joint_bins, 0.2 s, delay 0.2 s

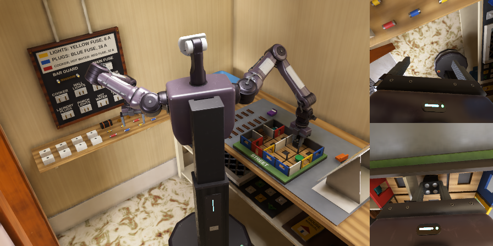R joints 115 43 117 109 46 6 6, 125 -559 58, 2 7 -100, -91 -42 -5, 35. L joints -45 129 21 108 -53 16 136, 443 351 151, 0 0 -100, 0 -100 0, 110. Torso joints 751. Base. Camera -1181 199 1189, 83 -8 -56, -15 -99 -8

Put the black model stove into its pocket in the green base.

127 128 130 128 126 125 128 0 128 128 128 128 128 128 128 255 128 128 128 128
